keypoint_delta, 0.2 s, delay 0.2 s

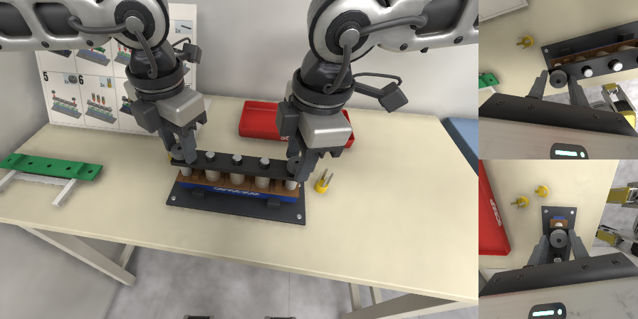R 97 277 233, 0 100 0, 11 0 -99, 41. L -105 278 264, 0 100 0, 81 0 -59, 41. Base. Head 1 49. Camera 1249, 0 76 65, 100 0 0

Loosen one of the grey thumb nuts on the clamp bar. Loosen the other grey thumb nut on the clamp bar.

R500500500503500500497500500 L500500500498500498501500502 B500500500
